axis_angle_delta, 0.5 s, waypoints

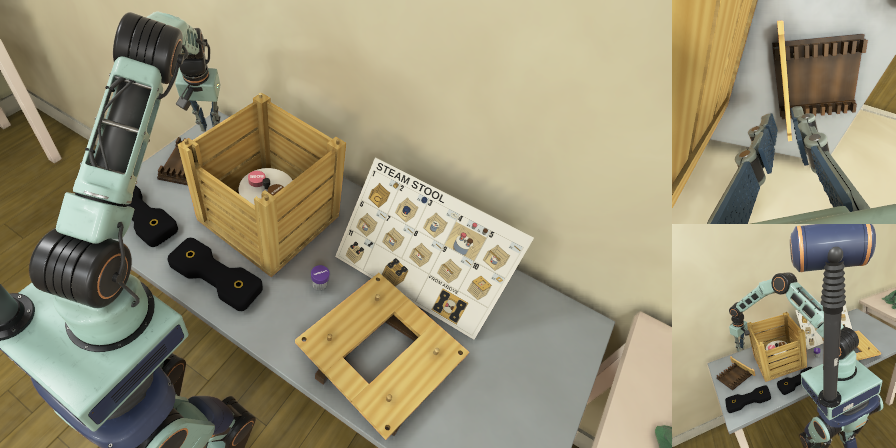R 596 321 209, 16 10 -98, -55 84 0, 22. Base. Camera -123 -533 1116, 55 32 -78, 56 -82 6

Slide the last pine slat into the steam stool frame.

position: 1.7 1.7 -12.7; rotation: 0.32 -0.58 -0.75 13.8
